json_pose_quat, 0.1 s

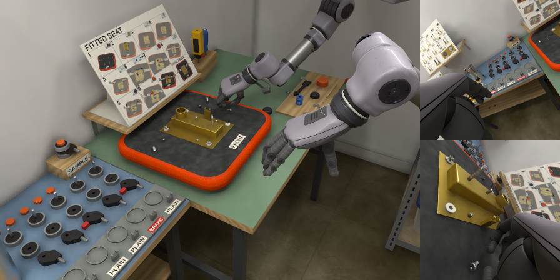R 247 -359 74, 6 -35 -93, 98 -17 13, 9, tips 16 30 108, 22 63 110, 5 43 74, -11 40 66, -27 37 59. L 475 325 399, 6 6 -100, -74 67 0, 96, tips 15 12 123, 26 -105 124, 5 -106 125, -16 -106 122, -40 -102 103. Base. Camera 863 733 893, -35 -70 -62, -89 46 -3
{"right": {"position": [0.247, -0.359, 0.074], "rotation": [0.158, 0.759, 0.625, -0.091], "gripper": 0.009, "thumb": [0.016, 0.030, 0.108], "index": [0.022, 0.063, 0.110], "middle": [0.005, 0.043, 0.074], "ring": [-0.011, 0.040, 0.066], "little": [-0.027, 0.037, 0.059]}, "left": {"position": [0.475, 0.325, 0.399], "rotation": [0.040, -0.407, 0.913, 0.018], "gripper": 0.096, "thumb": [0.015, 0.012, 0.123], "index": [0.026, -0.105, 0.124], "middle": [0.005, -0.106, 0.125], "ring": [-0.016, -0.106, 0.122], "little": [-0.040, -0.102, 0.103]}, "base": [0.000, 0.000, 0.000]}

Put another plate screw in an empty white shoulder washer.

{"right": {"position": [0.247, -0.358, 0.072], "rotation": [0.192, 0.734, 0.643, -0.106], "gripper": 0.005, "thumb": [0.016, 0.032, 0.108], "index": [0.022, 0.061, 0.110], "middle": [0.005, 0.043, 0.075], "ring": [-0.011, 0.040, 0.067], "little": [-0.027, 0.037, 0.060]}}
